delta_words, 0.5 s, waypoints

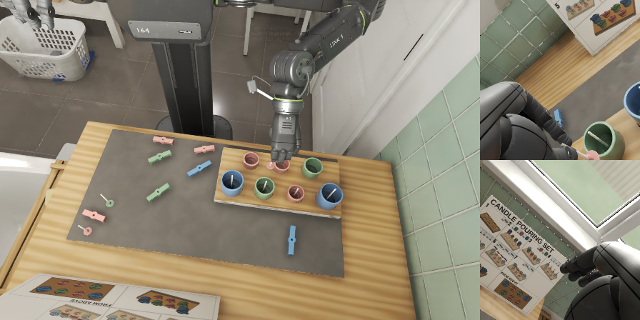R -192 206 325, -5 99 -10, -21 -11 -97, 81, tips 13 -10 103, 18 89 104, 3 90 105, -11 90 102, -24 88 86. L 114 559 321, 0 100 -7, 2 7 100, 0, tips 13 -32 104, 14 -45 105, 5 -37 61, -8 -34 54, -18 -33 49. Base. Camera 713, 5 87 48, 100 -6 0

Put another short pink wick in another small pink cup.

R right 0 tipaway 0 L left 43 down 41 away 45 cw 2t500499500i500501500m500500500r500500500l500500500 B500500500
